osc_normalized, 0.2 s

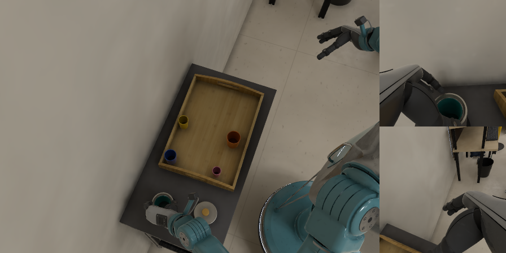R 411 -169 278, 43 66 -62, 52 -74 -42, 96, tips 15 -12 123, 21 106 124, 4 106 125. L 378 500 93, 42 -32 -85, -61 -79 0, 39, tips 15 -9 124, 15 -82 125, 6 -45 63. Base. Camera 91 559 1284, 34 -22 -92, -62 -78 -4

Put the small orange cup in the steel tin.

[0.000, 0.000, 0.000, 0.000, 0.000, 0.000, -1.00, 0.000, 0.000, 0.000, 0.000, 0.000, 0.000, 0.000, 0.000, 0.000, 0.000, 0.000, 0.000, 0.000, 0.000, 0.000, 0.20, 0.000, -0.010, 0.000, 0.000, 0.000, 0.000, 0.000, 0.012, 0.038, 0.000, 0.000, 0.000]
